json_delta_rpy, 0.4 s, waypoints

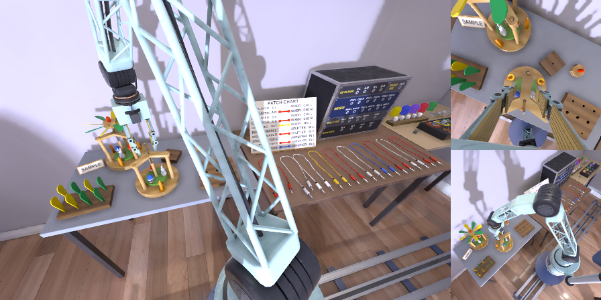R 715 -123 208, 4 -2 -100, -35 -94 0, 57. Base. Camera 33 143 721, 48 -60 -64, -78 -62 0

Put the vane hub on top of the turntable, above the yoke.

{"arm": {"position": {"x": 0.9, "y": -4.4, "z": 12.0}, "rotation": {"roll": 0.2, "pitch": 0.9, "yaw": 0.3}, "grip": 0.47}, "base": {"forward": -0.1, "left": -0.1, "turn_left": 0.0}}
